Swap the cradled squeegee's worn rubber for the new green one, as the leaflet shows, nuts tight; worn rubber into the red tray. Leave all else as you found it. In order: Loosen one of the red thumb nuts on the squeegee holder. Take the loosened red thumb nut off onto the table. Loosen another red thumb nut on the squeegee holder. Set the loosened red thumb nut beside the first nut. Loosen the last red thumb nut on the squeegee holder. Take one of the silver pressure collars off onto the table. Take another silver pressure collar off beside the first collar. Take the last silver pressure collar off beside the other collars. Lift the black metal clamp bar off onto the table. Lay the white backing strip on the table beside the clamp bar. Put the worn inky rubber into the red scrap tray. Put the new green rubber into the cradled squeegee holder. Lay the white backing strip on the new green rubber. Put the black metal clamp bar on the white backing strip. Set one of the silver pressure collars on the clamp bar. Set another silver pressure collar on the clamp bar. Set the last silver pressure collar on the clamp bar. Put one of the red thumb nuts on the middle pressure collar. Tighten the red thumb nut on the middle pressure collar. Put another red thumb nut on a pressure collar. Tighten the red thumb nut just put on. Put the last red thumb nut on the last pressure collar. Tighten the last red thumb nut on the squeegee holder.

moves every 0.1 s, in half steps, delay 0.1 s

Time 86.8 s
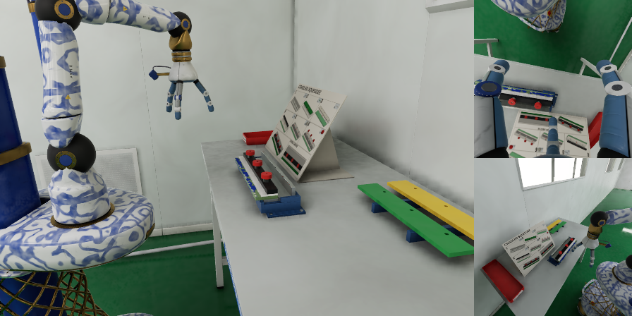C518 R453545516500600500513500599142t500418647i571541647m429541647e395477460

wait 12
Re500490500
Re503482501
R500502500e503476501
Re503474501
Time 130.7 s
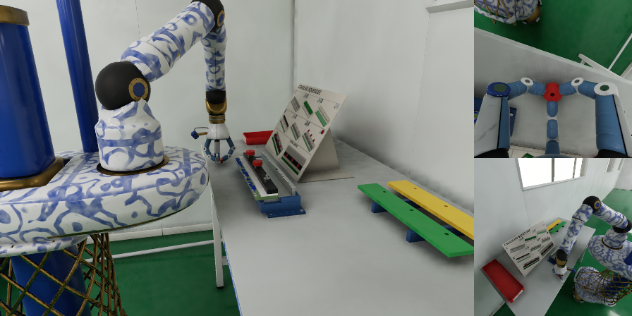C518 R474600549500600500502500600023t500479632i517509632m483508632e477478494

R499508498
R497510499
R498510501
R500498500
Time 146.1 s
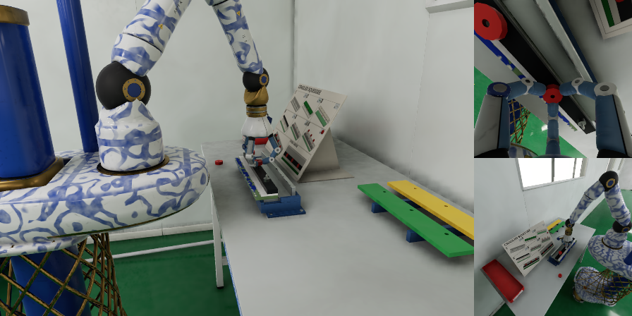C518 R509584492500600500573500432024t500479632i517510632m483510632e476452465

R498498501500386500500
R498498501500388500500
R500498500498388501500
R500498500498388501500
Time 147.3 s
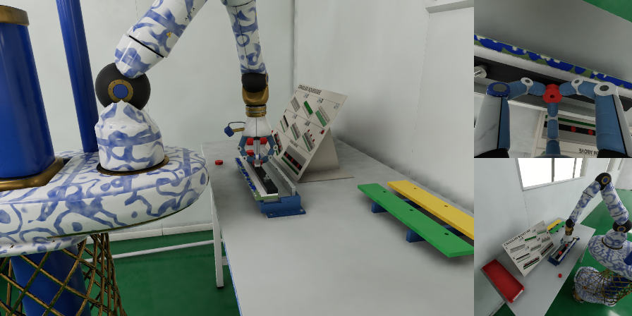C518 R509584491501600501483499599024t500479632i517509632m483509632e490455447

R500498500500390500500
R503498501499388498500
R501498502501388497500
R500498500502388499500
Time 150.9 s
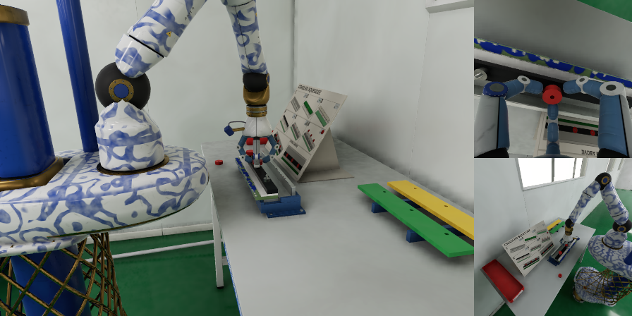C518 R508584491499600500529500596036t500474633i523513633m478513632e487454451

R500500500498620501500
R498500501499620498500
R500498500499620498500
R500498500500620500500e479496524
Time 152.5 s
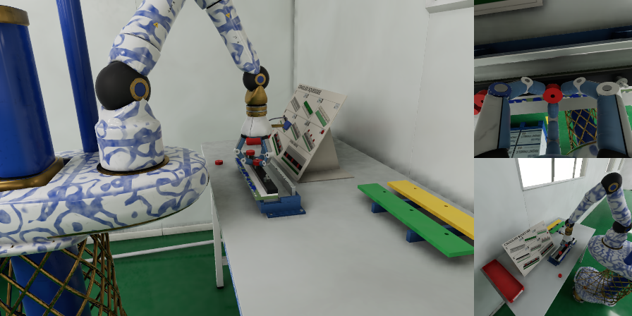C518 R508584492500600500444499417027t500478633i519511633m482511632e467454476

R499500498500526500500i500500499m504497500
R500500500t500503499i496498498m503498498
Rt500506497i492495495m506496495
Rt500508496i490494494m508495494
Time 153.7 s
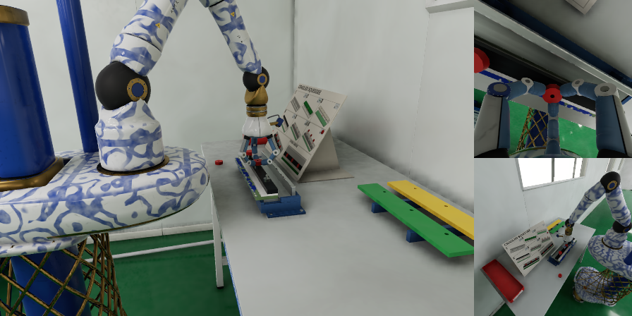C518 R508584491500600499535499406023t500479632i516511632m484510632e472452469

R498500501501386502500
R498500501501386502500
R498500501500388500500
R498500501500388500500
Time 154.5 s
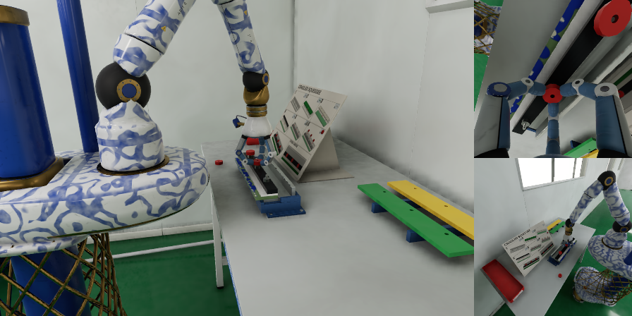C518 R509584491500600500590499543023t500479632i516511632m484510632e481452458

R497500499500388500500
R497498499500388500500
R497498499500388500500
R499500498500388500500
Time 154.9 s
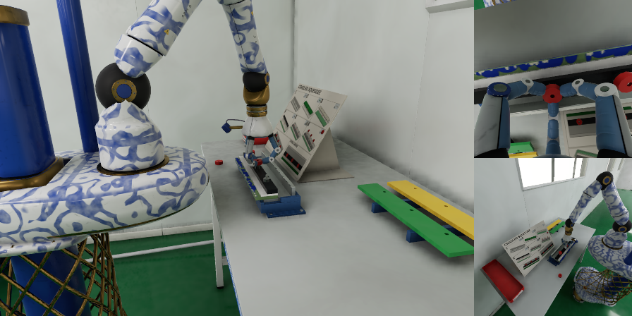C518 R509584492500600501530499595023t500479632i516511632m484510632e486454452

R499498498500388500500
R499498498500388500500
R499500498500388500500
R499498498500388500500
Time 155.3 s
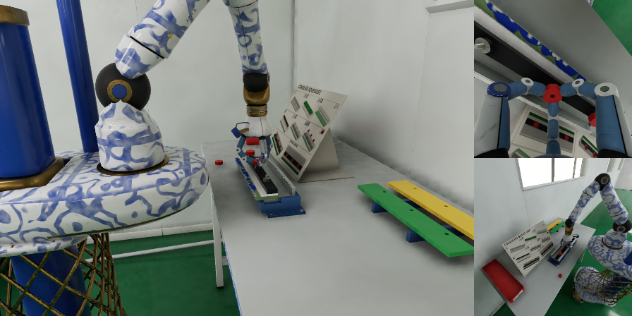C518 R508584491500600500450500587023t500479632i516511632m484510632e491456445

R499498498502388499500
R501498497502388499500
R502500499500388500500i491492493m510495494
R500500500500388500500
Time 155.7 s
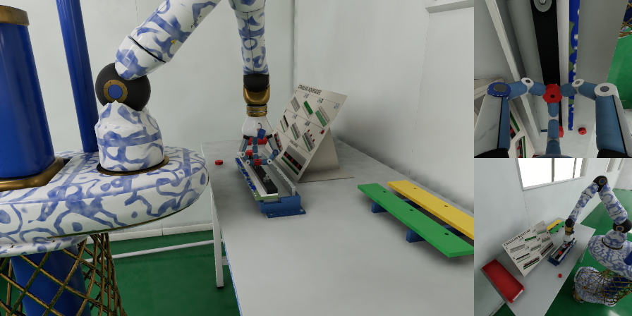C518 R508584491499600500402499522023t500479632i516511632m484510632e496460439

R500498500502388499500
R501500502502388499500
R501500502502388499500
R501498502502388499500
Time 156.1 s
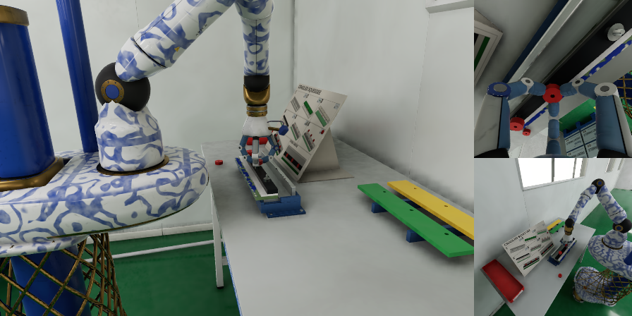C518 R508584491499600499418499443023t500479632i517511632m484511632e501465432

R501498502500398500500t500503498i495496496m505497497
R499500503500418500500t500499500i499500500m500499500
R498500501502446499500i501500500m499500500
R498500501502476499500t500498500i501500500m499501500
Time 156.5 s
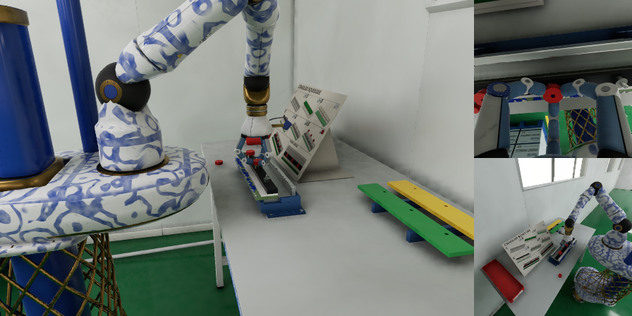C518 R508584491499600499465499406026t500478632i517512632m483511633e504469428

R498500501500494500500t500498500i502500500m498502500
Rt500497500i503500500
R500500500t500497500i505501500m495502500
Ri505501500
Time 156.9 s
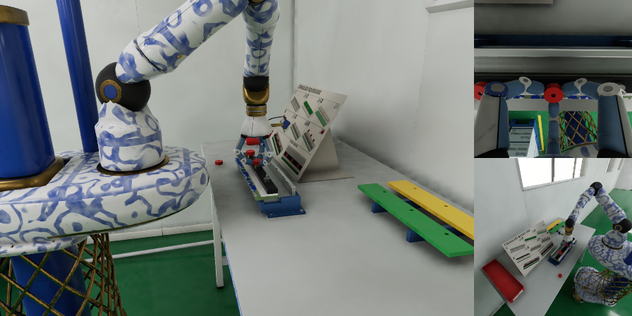C518 R508584491500600499468499405032t500475632i520513633m481513633e504470428

Ri503500500
R500500500500516500500i501500500
R500500500500540500500m499500500
R500498500500570500500i499500500
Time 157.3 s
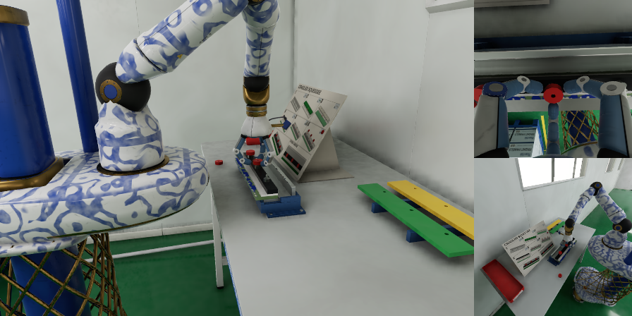C518 R508584491499600499455499411036t500474632i523513633m478513633e504469429

R500498500500598500500
R500498500500614500500
R499500503498620501500
R498500501498620501500
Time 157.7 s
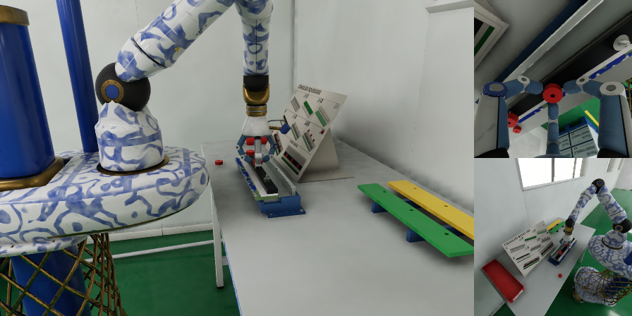C518 R508584491499600499405499469036t500474632i522513633m477513633e499463435

R500500500500620500500
R500498500500620500500e476480528
R500498500498620501500
R500498500498620501500
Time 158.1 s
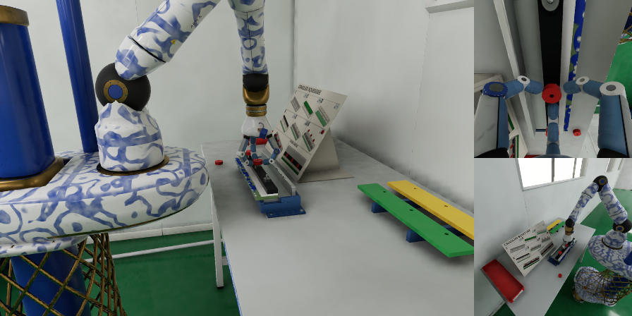C518 R508584491499600500416500554036t500474632i522513633m477513633e493458442

R501498502500620500500
R501500502500618500500
R500500500498618501500
R500498500498620501500
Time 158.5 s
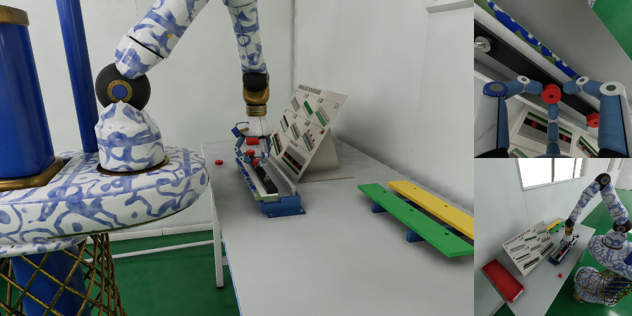C518 R508584492499600500488500599036t500474632i522513633m477513633e488455449

R500498500500620500500
R502500499500620500500
R502500499500620500500
R500498500499618498500
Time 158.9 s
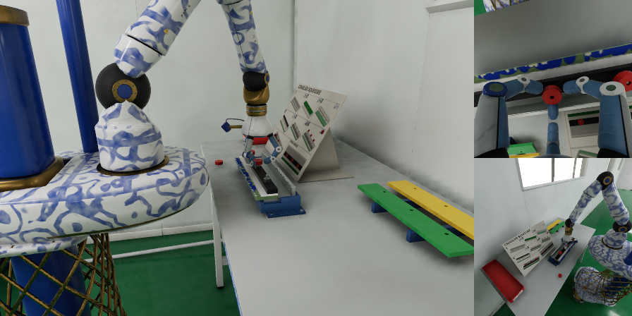C518 R508583492500600500569500572036t500474632i522513633m477513633e483453456

R500498500498618501500
R500500500500620500500
R500500500500620500500
R499500498499618498500
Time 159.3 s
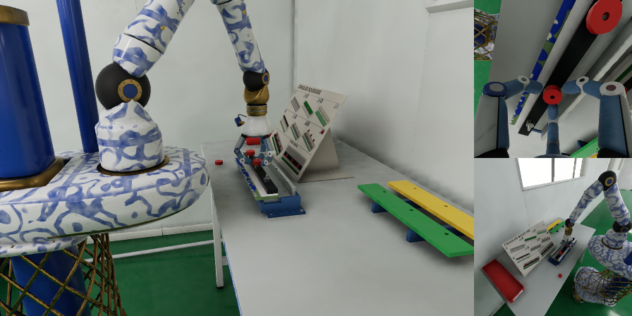C518 R508583492500600500600500492036t500474632i522513633m477513633e477452462

R499500498499618498500e481500524
R500500500500620500500
R500498500500620500500
R500498500500620500500
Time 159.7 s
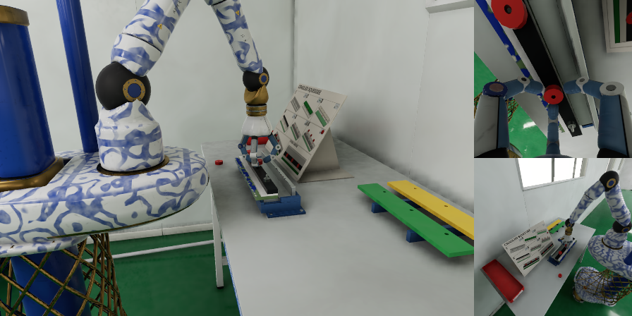C518 R508583492500600500558500418036t500474632i522513633m477513633e473452468

R499500498499618498500
R501500497499618498500t500505500i496497500m504497500
R499500498500620500500
R500500500500608500500i496497500m504497500
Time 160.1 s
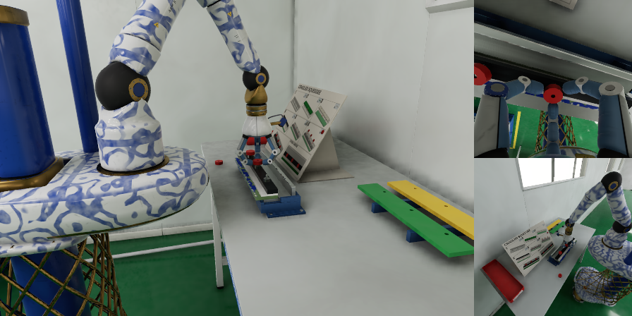C518 R508583492500600500473500404029t500478632i520511633m480511633e468453474

R500500500497586499500t500503501i495498500m505498500
R500500500497556499500t500498500i498499500m502499500
R500500500500526500500t500501498i496498497m504498497
Rt500504497i492496495m507495495
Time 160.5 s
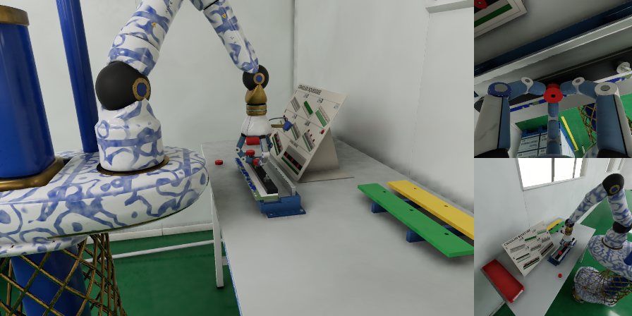C518 R508583492500600500434500425026t500478632i518509633m482511633e465454478

Rt500503498i494498496m505496496
Rt500503498i493497496m506496496
Rm507496496
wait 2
R503496501
hold
Rt500503498m507496495
Rt500504498i491496495m508495495
R500498500500496500500t500505497i490495493m510494493
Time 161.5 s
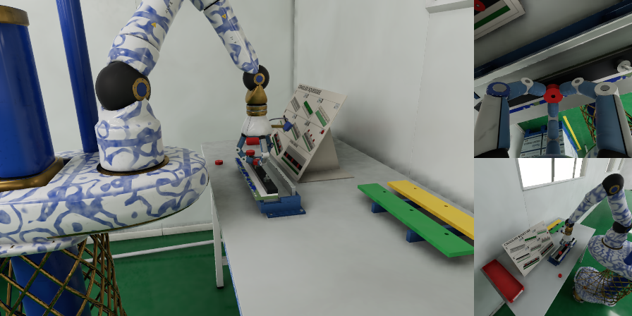C518 R508583492500600500434500425024t500479631i517509632m483510632e465454478

R500498500500474500500
R503496501500448500500i490495494
R501496502500420500500m510495494
R501498502500398500500
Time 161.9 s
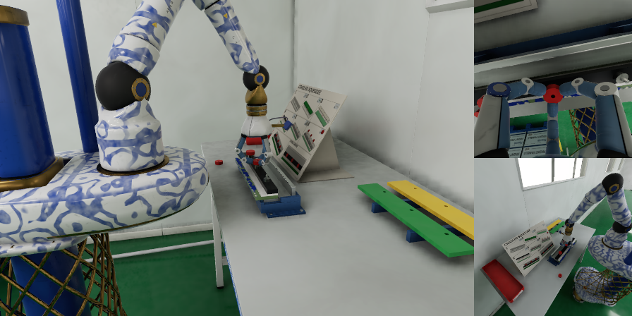C518 R508583492500600500464500407024t500480631i517510632m483510632e467453475

R500498500500388500500t500505498
R500496500501388502500
R501498502501388502500m511496493
R501498502501386502500
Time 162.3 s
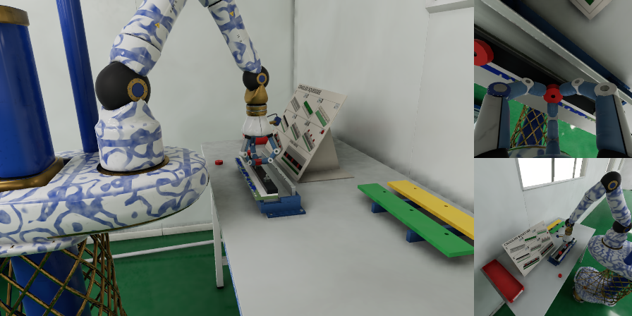C518 R508583492500600500544500410024t500480631i517510632m482510632e472452469

R501498502500386500500i491494494
R501498502500388500500
R498498501500388500500
R498498501500388500500
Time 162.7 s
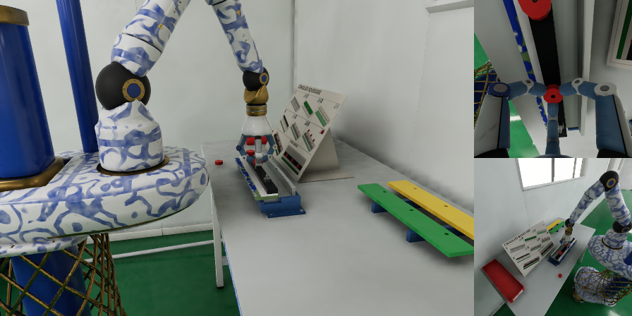C518 R508583492500600499596500472024t500480631i517510632m483510632e476452464

R499498503500388500500
R498498501500388500500
R498498501500388500500
R498498501500388500500
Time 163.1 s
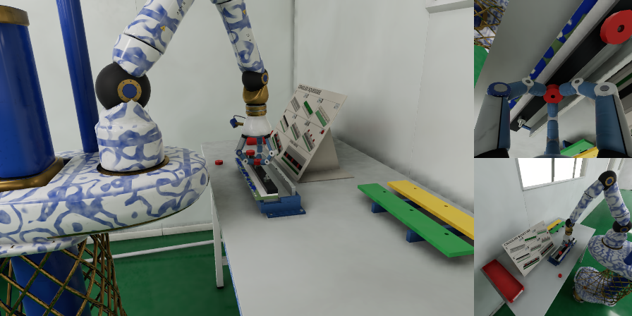C518 R509583491501600500586499552024t500480631i517509632m482510632e480452459

R498498501500388500500
R498498501500388500500
R498498501500388500500
R498498501500388500500t500505497m512497493
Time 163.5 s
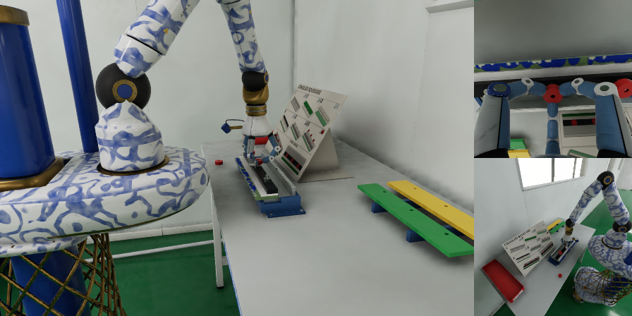C518 R509583491501600500520499598024t500480632i517509632m482510632e485453452

R499498498500388500500
R499498498500388500500
R498498501500388500500
R500498500500388500500
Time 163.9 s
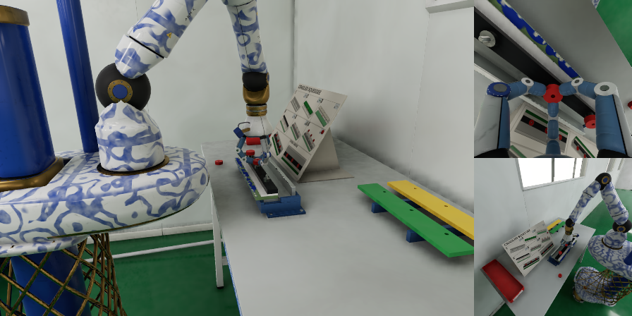C518 R509583491500600500442500581024t500480631i517509632m483510632e490456446

R500498500502388499500
R500498500502388499500
R500498500500388500500
R500498500500388500500
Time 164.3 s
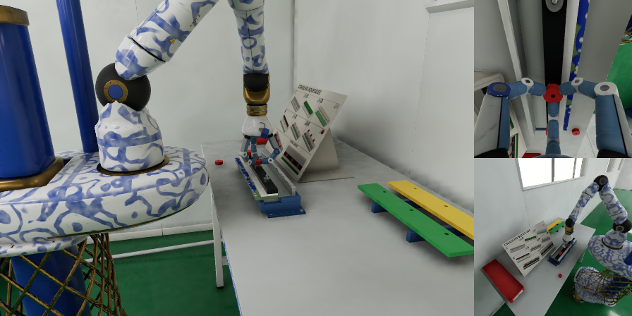C518 R509583491499600500401499512024t500480631i518509632m483510632e496460439

R500498500500388500500
R500498500500388500500
R500498500500388500500
R500500500502390499500
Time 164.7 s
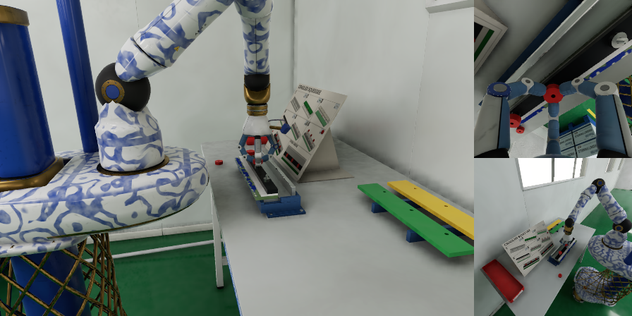C518 R509583491499600499424499435024t500480631i518509632m484511632e501465433

R500500500502408499500
R500500500499432498500
R500500500499462498500
R500500500500486500500
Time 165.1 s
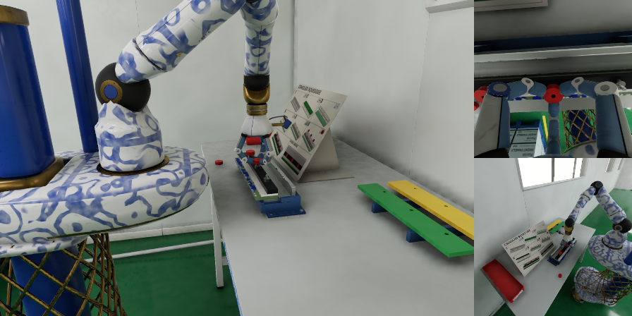C518 R509583491500600499466499406024t500480631i518509632m484511632e503468429

Rt500504498i491497495m508496495
Rt500502499i492498496m506497496
hold
R500496500
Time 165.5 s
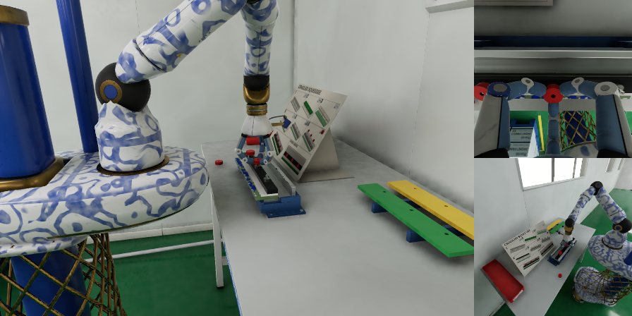C518 R509583491500600499467499406024t500480631i518509632m483511632e504468429

R498492501i493497496
R498490501
R500492500
hold
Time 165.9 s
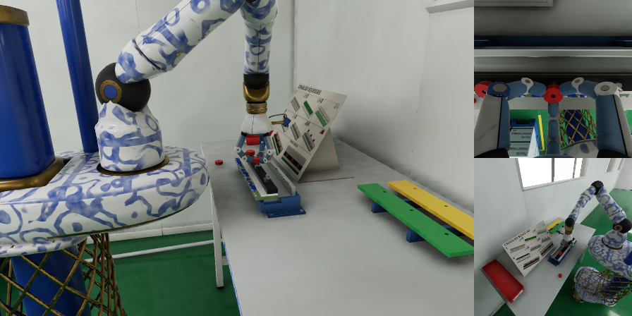C518 R508582491500600499467499406024t500479631i518509632m483510632e503467429

R500498500
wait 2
R500488500500502500500
R498476505500508500500
R487472530500522500500
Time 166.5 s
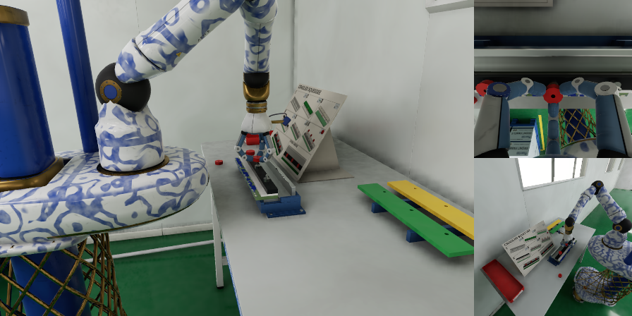C518 R508580491500600499466499406024t500479631i518509632m483510632e502466428

R474476560500540500500
R463486583500560500500t500503498i492497496
R457496596500576500500t500504498i491497495m508497496
R457500600500588500500t500505497i490496494m509496495
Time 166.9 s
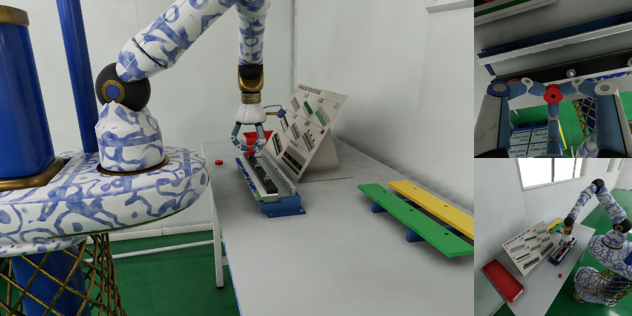C518 R502576505500600499436499423024t500479631i518509632m483510632e499464443

R457500600500594500500m510496494
R457498596500598500500
R458498591502598499500i490496494
R462500590502598499500
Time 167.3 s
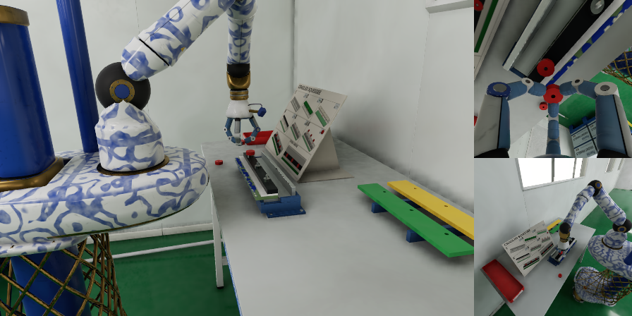C518 R493576526500600499402499482024t500480631i518509632m483510632e493465463

R462500590502600499500
R462500590500600500500e464520574
R462500590500598500500
R462508590502598499500
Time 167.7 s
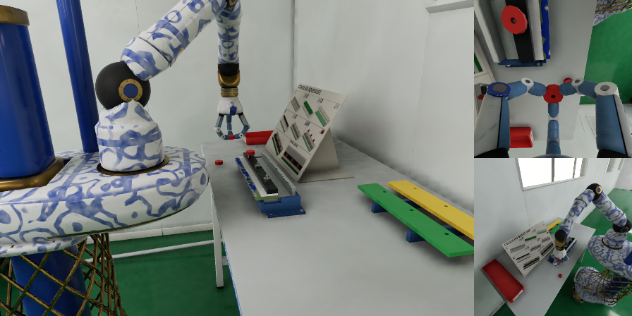C518 R485576545499600499415500552024t500480631i517509632m483510632e485469480

R460520590502598499500
R464546578502594499500
R473572562502586499500
R483586538502572499500
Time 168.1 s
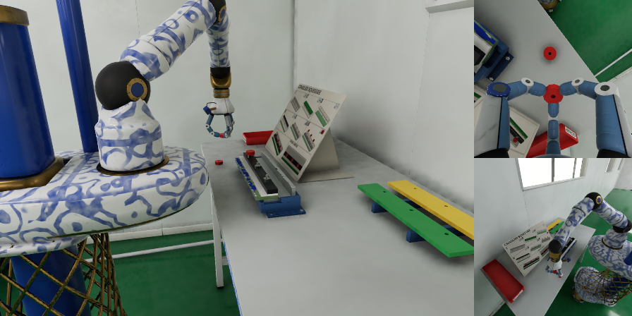C518 R477583563499600499468501595024t500480631i517509632m483510632e476479496

R493586515502556499500
R499566503502538499500
R502540499502522499500
R501518497
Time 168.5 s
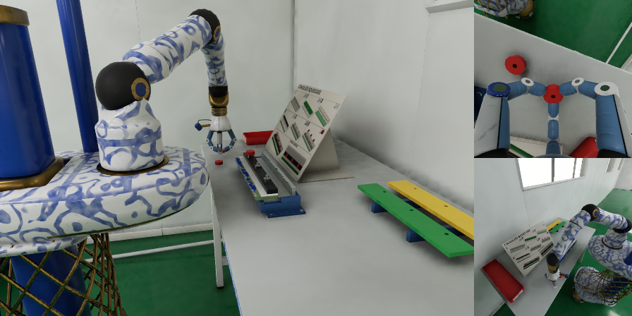C518 R475598566499600499505501600024t500480631i517509632m483510632e473488502

Rt500503499i493498496m507498497
hold
hold
R500500500
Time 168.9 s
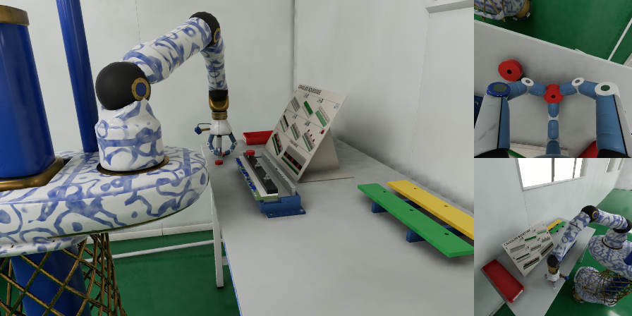C518 R475600566500600500506500600024t500480631i518510632m483511632e473488502

R500502500
R500506500
R500508500
R500510500
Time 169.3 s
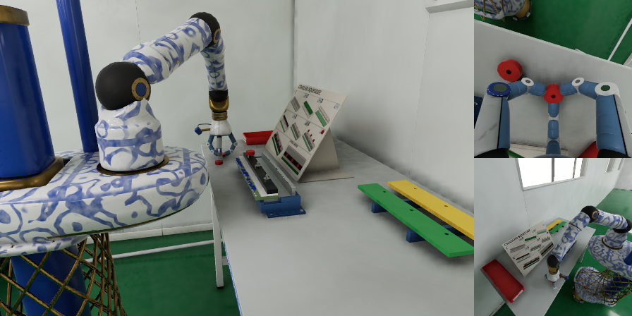C518 R475601566500600500506500600024t500480631i518510632m483511632e473489502

R500510500
R500510500
R500510500
R500498500t500503498i492497496m508497496
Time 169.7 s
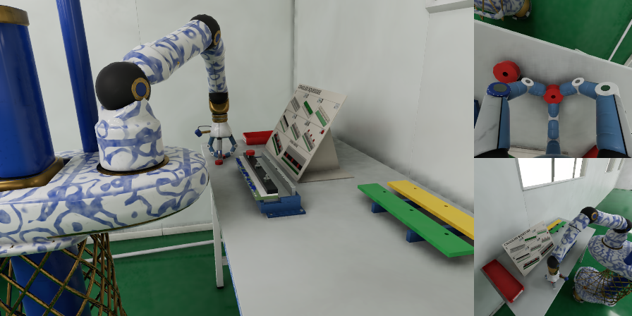C518 R476602566500600500506500600024t500480631i518510631m483511632e473490502

hold
hold
hold
hold
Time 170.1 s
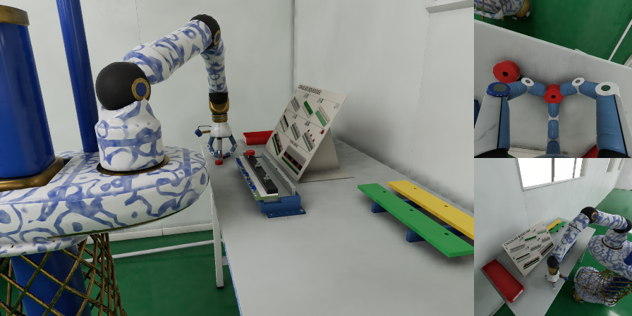C518 R476602566500600500506500600024t500480631i518510631m483511632e473489502

hold
R499500498500504500500t500502499i496498498m504498498
R499500498500506500500t500500501i499500500m501500500
R500498500500506500500t500499500i501500500m499500500
R500500500500504500500t500498500i501501500m499501500
R500500500500504500500t500498500i502501500m498501500
